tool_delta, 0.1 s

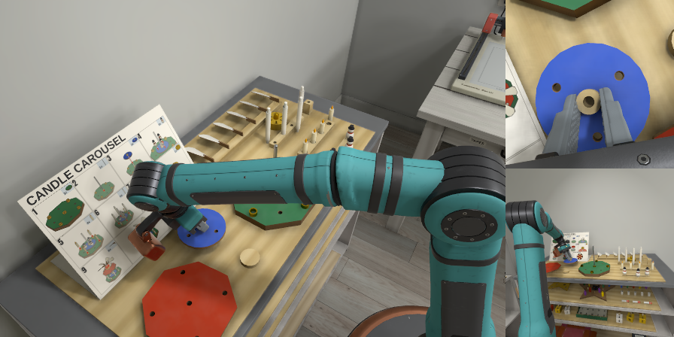R -128 764 589, 31 91 29, 68 0 -74, 22. Base. Camera 834, 0 70 72, 100 0 0

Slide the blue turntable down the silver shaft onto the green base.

R561501453505500489478 B500500500
